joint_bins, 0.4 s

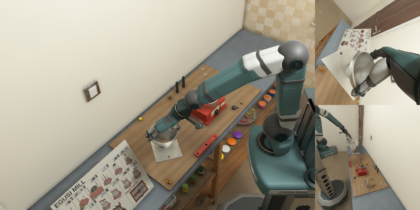R joints 1 -3 130 11 -31, 512 -15 377, 13 -32 -94, 92 39 0, 96, tips 17 -16 121, 22 112 121, 4 110 124. Torso joints 739. Base. Camera 425 804 1378, 8 -70 -71, -100 -4 -8

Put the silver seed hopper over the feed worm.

128 128 128 128 128 255 128 128 128 128 128 128 128 128 128 128 128 128 127
